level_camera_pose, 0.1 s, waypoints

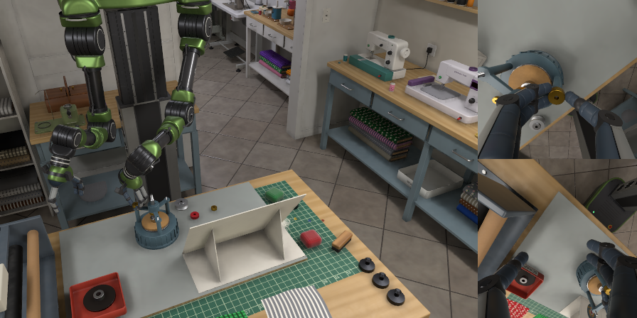R -610 900 1100, 0 100 1, 38 -1 93, 90, tips 0 -54 146, 12 53 146, -12 53 147. L -394 969 1163, 1 100 0, -90 0 44, 20, tips 0 20 145, 12 -17 146, -12 -18 146. Base. Camera 1971, 0 55 83, 100 0 0
R348725525500600501538499593090t500500500i500500500m500500500 L401742541501600500410500544020t500500500i500500500m500500500 B500500500

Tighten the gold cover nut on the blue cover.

L401742541500600500400500491027t500503500i500496500m500497500
